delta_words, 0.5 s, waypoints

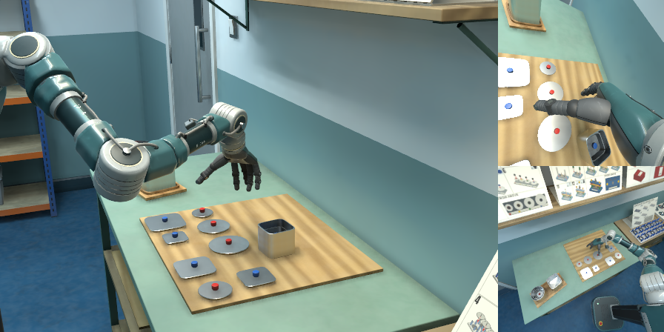R -55 542 1434, -9 99 -12, 32 14 94, 91, tips 93 16 99, 22 105 124, 6 140 114, -13 100 122, -42 80 109. Base. Camera 1510, -1 32 95, 100 2 0

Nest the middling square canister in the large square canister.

R right 21 down 4 near 27 open 5t492460494i500493501m500500500r500495500l507481500 B500500500
